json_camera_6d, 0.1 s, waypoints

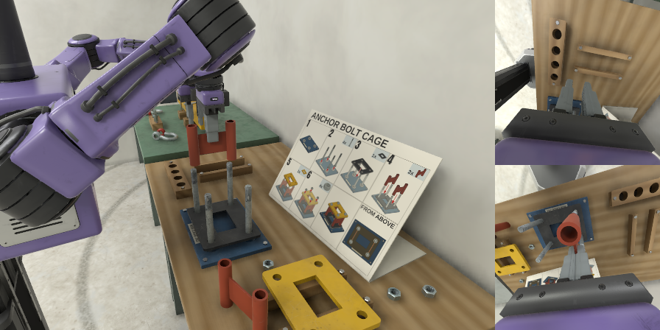R -91 -74 831, 1 90 43, -33 -40 86, 4. L -169 -143 1060, 1 90 43, 93 -17 33, 20. Base. Camera 538, -1 -90 -43
{"right": {"position": [-0.091, -0.074, 0.831], "rotation": [-0.944, 0.151, -0.292, -0.328, -0.400, 0.856], "gripper": 0.004}, "left": {"position": [-0.169, -0.143, 1.060], "rotation": [-0.374, -0.393, 0.840, 0.927, -0.169, 0.334], "gripper": 0.020}, "base": [0.000, 0.000, 0.000]}

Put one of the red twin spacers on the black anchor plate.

{"right": {"position": [-0.096, -0.074, 0.834], "rotation": [-0.929, 0.169, -0.328, -0.369, -0.397, 0.841], "gripper": 0.000}, "left": {"position": [-0.169, -0.142, 1.059], "rotation": [-0.382, -0.394, 0.836, 0.924, -0.174, 0.340], "gripper": 0.020}, "base": [0.000, 0.000, 0.000]}
